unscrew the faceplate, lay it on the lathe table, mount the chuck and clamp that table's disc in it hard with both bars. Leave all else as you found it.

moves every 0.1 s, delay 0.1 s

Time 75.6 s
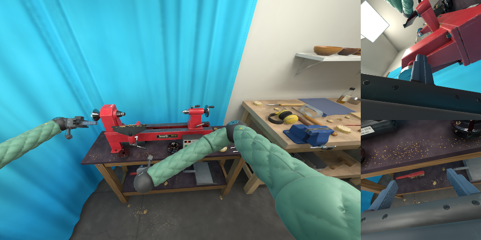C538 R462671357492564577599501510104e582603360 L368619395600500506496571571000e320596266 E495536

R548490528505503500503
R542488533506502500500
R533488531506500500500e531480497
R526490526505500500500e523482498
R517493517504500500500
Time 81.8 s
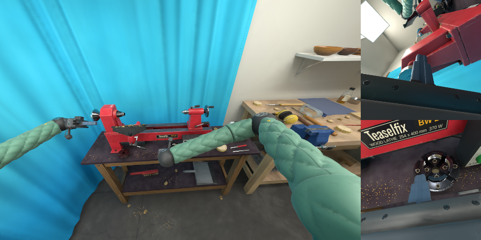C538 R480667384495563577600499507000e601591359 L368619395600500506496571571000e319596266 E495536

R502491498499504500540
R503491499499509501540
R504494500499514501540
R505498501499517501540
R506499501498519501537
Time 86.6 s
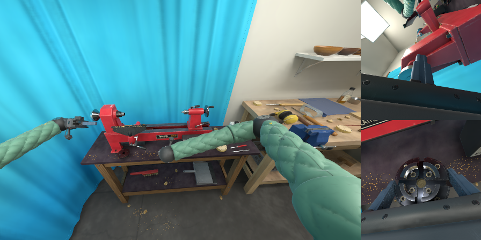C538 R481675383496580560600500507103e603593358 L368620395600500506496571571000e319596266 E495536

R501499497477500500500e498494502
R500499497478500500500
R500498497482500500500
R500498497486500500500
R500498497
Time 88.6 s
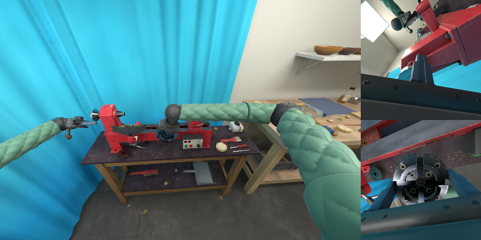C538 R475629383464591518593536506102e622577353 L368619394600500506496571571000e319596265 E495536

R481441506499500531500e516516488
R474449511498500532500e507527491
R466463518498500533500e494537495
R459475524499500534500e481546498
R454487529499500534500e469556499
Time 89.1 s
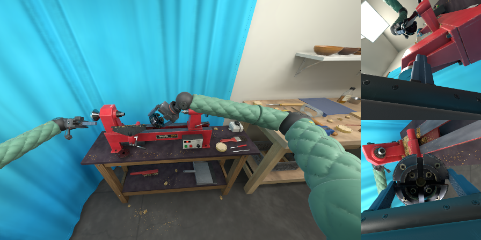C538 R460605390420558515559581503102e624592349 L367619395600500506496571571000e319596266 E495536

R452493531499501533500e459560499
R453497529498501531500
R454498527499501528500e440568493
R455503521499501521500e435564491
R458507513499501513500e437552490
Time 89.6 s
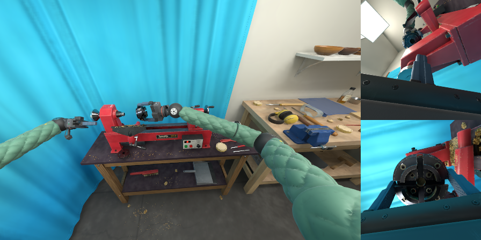C538 R434605405401509514509600500102e600623346 L368620394600500506496571571000e319596265 E495536

R465506506500501508500e448536493
R475504502e462521496
R488500500e476511498
Re484509497
R502495498500500501500
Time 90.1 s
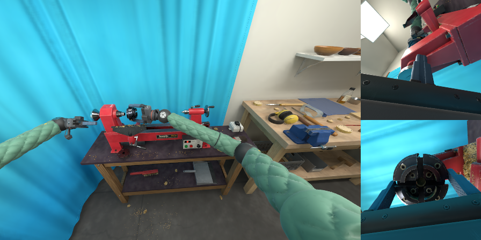C538 R420610409401501515501600500102e587630345 L368620394600500506496571571000e320596265 E495536

R501495498
hold
R498496499497503501500
R497496499494507500500 L501498498
R498494497493507500500e504469517 L501497497
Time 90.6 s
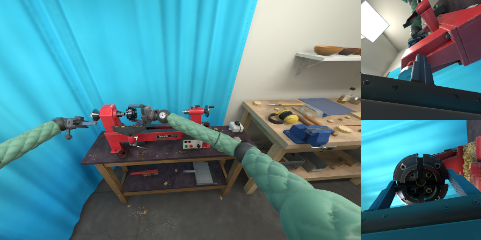C538 R419610409402502518501600496102e590622349 L368620394600500506496571571000e320596265 E495536

R499493495494505500500e496490506
R498496496495505500500e489510498
R497495496495506501500e484522492
R497496496495505501500e482526489
R497495496497503502500e484515494
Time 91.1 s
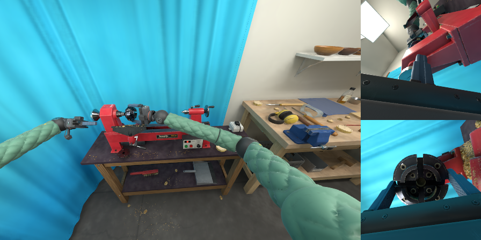C538 R418610409404507529502599485102e586629346 L368619394600500506496571571000e319596265 E495536

R496495497
R496494497
R497495497 L502497500
hold
R499495497 L501497502
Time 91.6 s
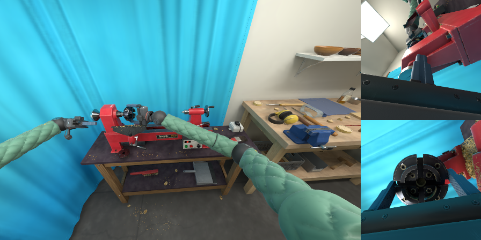C538 R416610409405507530501599483102e584631345 L368619394600500506496571571000e319596265 E495536

L500502515
L499507531
R499496498 L500498541
L500481541
L501465531
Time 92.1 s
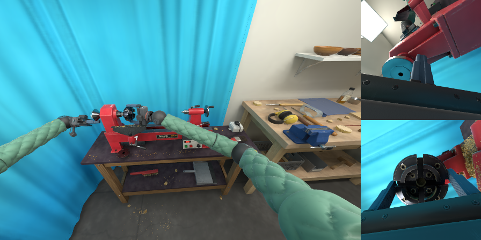C538 R416611409405507530502598483102e584631344 L367620409600500505496571570000e328599280 E495536

R498492495 L502458518
L502454502
L503452484
R498493494 L505463467
R497494494 L504476459
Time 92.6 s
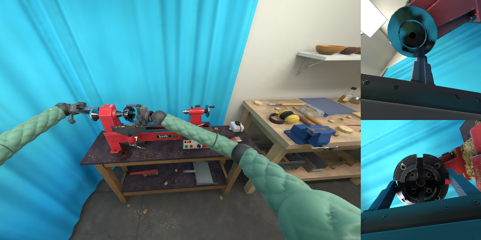C538 R416610408405507531502599483102e584632343 L367600409600500507495570571000e324592277 E495536

L503496459
L502514461
R497498501 L501529469
L501537479
L501542495
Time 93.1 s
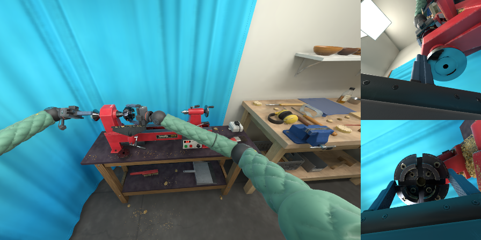C538 R415610409405507530501599483102e583631346 L368604394600499506497570571000e317591263 E495536

L499545513
L498536531
R498495499 L498521540
L499499541
L500480538
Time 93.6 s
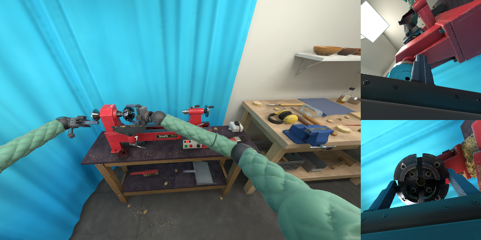C538 R415610409405506530501599483102e583631346 L367623403600500504497571571000e326600278 E495536

L501465530
R498495500 L501457520
L502454503
L504452484
R498495500 L505462467
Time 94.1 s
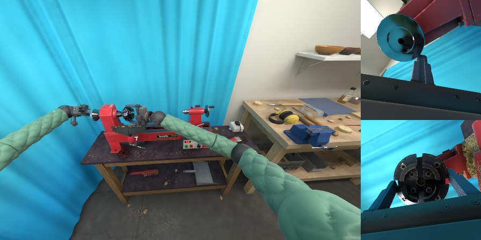C538 R415610407405506530501599483102e583632343 L366607414600501507494571571000e326594281 E495536

L504475459
L504495457
L503514459
R499495500 L502529466e494504483
L501538477
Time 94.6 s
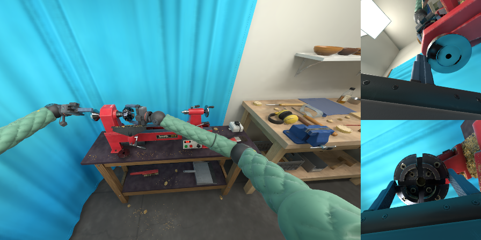C538 R415610409405506530501599483102e582631346 L368601396600499506496570571000e317590264 E495536

R499495500 L500542494
L499546512
L498537531
R499495500 L498522541
L499499541
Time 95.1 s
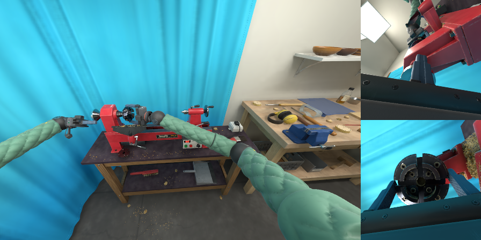C538 R414610409405506530501599483102e582631346 L368621399600499504497571571000e323598274 E495536

R499495500 L500481539
L500465530
L501459521
L502468510
L502481500
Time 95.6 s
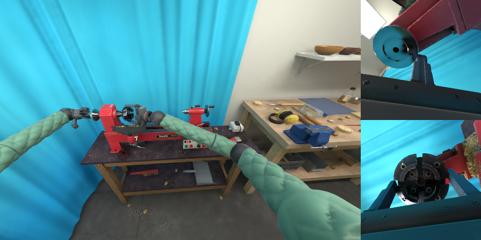C538 R414610408405506530501599483102e582631344 L367612415600501506495570571000e329595285 E495536

hold
hold
hold
L503481489
L503466480
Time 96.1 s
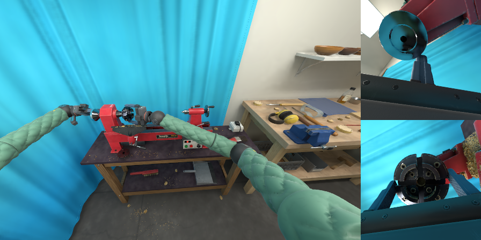C538 R414610408405507530501599483102e582631345 L366610416600500506495571571000e328595284 E495536

L504464466
L504476458
L503497456
L502515459
R500495500 L501531468
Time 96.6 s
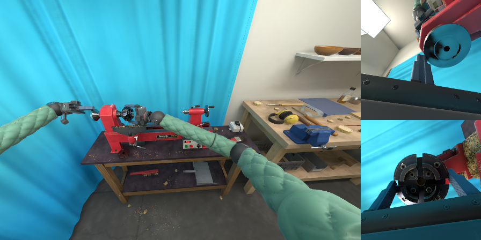C538 R414610409405506530501599483102e582631346 L368598399600499507496570571000e318590266 E495536

L501538479
R500495500 L500543496
L499544515
L498534533
R500495500 L498520541
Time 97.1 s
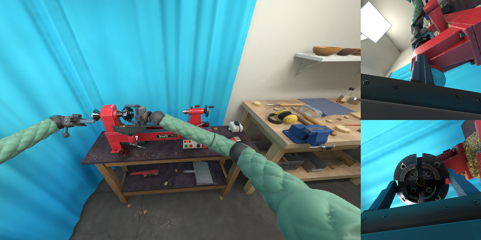C537 R413610410405506530501599483102e581631347 L368618396600499504497571571000e321597271 E495536

L499497541
R500495500 L500479539
L501464529
L501457518
R499495500 L502454500
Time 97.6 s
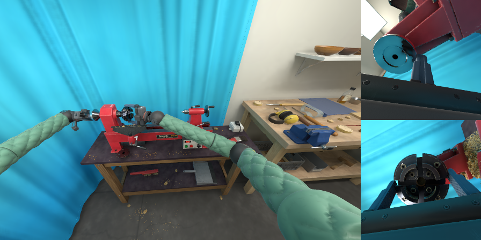C538 R414610408405506530501599483102e582631345 L367615414600501506495571570000e329596285 E495536

L503452482
L504463466
L504477458
R499495501 L504497457
L503515459e490501476
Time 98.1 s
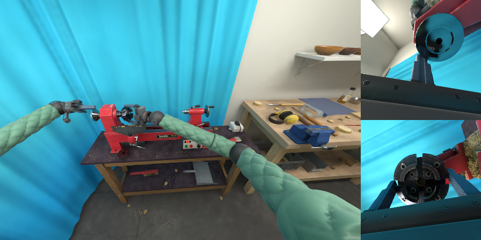C538 R413610408405506530501599483102e581631345 L368597403600500507495570571000e319590269 E495536

L502531468e496506485
L501538479
R500495501 L501543496
L499545515
R499495500 L498536533
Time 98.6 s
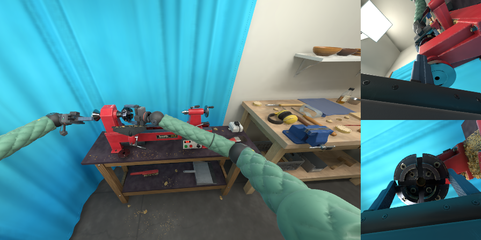C537 R412611410405506530501599483102e580631348 L368614393600499504498570571000e319595268 E495536

L498520541
L499498542
L500479538
R500495500 L501464530
L502458518
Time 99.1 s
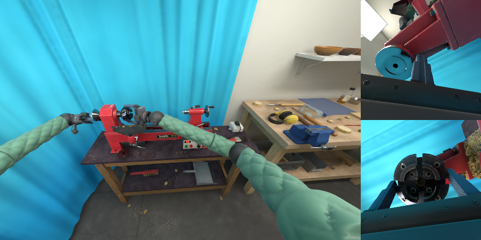C538 R413610408405506530501599483102e581632345 L367619412600501505496571571000e329598284 E495536

R499495500 L503454500
L504452482
L505463465
R499495501 L505476458
L504497457
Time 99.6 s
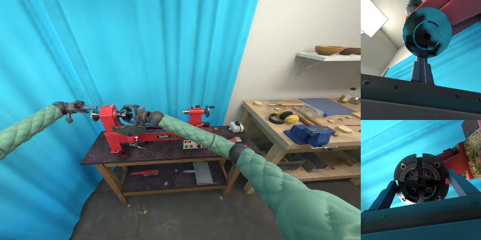C538 R412610408405506530501599483102e580632345 L367599407600500507495570571000e321590273 E495536

L503512460
L498512472
L492502485
L485496494
L481498498500501500540
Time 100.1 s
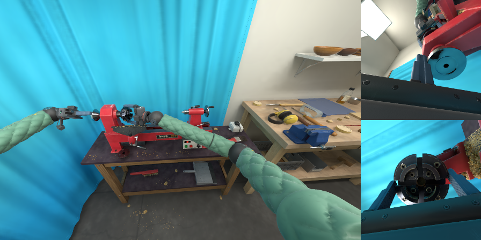C538 R412610408405507530501598483102e580631346 L364601394600500506496571571000e317589264 E495536

L486508507500500500540
L495517516500500500540
L500520521500500500540
L502518519500500501540
L503510510500500501537
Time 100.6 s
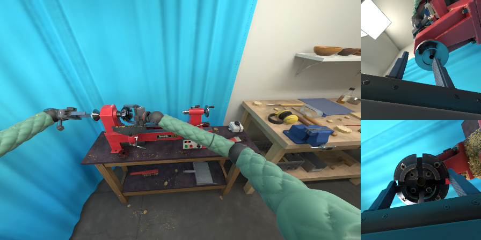C538 R412610408405507530502598483102e580631346 L360608401600499506496571571069e322594273 E495536

R500495500 L504502503
hold
L502497498
hold
hold
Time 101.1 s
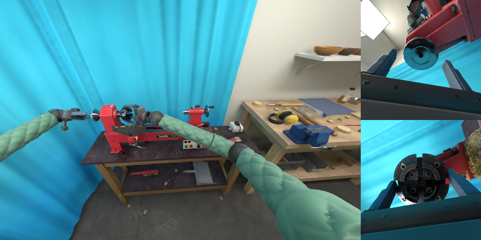C538 R412610408405507530502599483102e580631346 L361610403600500506496571571096e322594274 E495536

hold
hold
hold
L501497498
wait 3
L512498499
L522498500
L524498500
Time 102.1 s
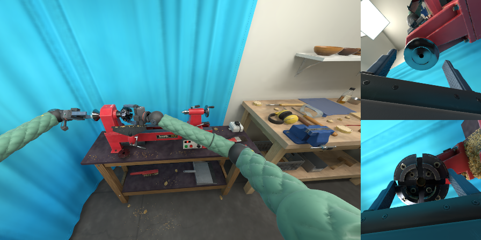C538 R412610408405507530502599483102e580632346 L364610403600500506496571571096e322594274 E495536

L520498500
L511498499
hold
hold
L501498499500500500460
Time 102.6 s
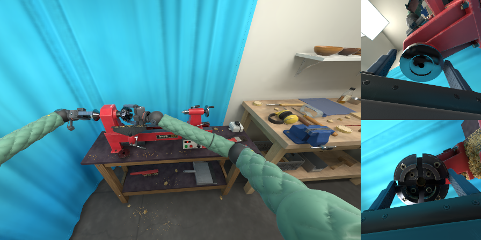C538 R412610408405507530502599483102e580632346 L370610403600500506496571571096e322595273 E495536

L501498499500500500460
L502498499500500500460
L501497498500500500460
L501497498504500500490
L501497498524500501490e507508510
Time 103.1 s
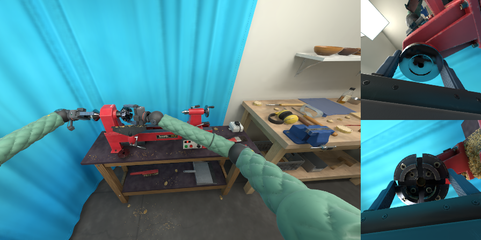C538 R412610408405507530502599483102e580632345 L370610404600500506496571571077e322595273 E495536

L501497498544500502490
L501497498554500502500
L501497498555500502500
L501497498556501502500
L501497498556501502500
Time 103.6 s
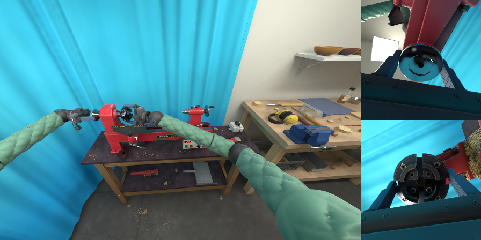C538 R412610408405507530502599483102e580632345 L370610403600500507493494600077e324602272 E495536

L501497498557501502500
L501497498555501502500
L501497499556500503500
L501497499557500503500
L501497499556500502500
